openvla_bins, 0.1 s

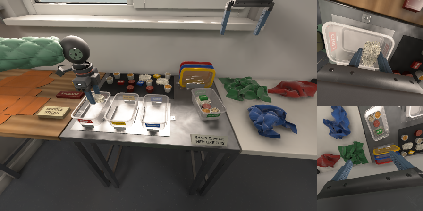R 296 -273 489, 0 74 67, -100 -5 6, 110. L -282 -35 595, 0 74 68, 8 -67 73, 45. Head 5 42. Camera 1268, 0 -74 -68

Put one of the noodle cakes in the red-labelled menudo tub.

128 128 128 128 128 128 255 128 131 131 128 128 128 100 128 128
